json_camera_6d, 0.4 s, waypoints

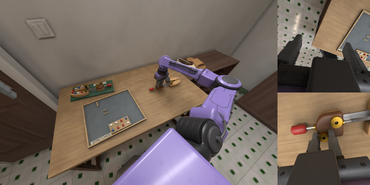R 169 -62 763, 0 66 75, 90 -32 28, 22. L -533 33 339, 0 66 75, 78 -47 41, 94. Base. Head -39 49. Camera 593, 0 -66 -75
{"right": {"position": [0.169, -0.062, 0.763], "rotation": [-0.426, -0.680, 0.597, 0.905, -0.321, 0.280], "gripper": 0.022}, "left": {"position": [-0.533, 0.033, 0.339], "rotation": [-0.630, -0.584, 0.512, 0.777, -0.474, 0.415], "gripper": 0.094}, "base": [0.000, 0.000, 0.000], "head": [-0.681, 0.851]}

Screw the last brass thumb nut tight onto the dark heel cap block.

{"right": {"position": [0.169, -0.062, 0.764], "rotation": [0.625, -0.590, 0.511, 0.781, 0.471, -0.411], "gripper": 0.000}, "left": {"position": [-0.533, 0.033, 0.339], "rotation": [-0.630, -0.584, 0.512, 0.777, -0.474, 0.415], "gripper": 0.094}, "base": [0.000, 0.000, 0.000], "head": [-0.680, 0.851]}
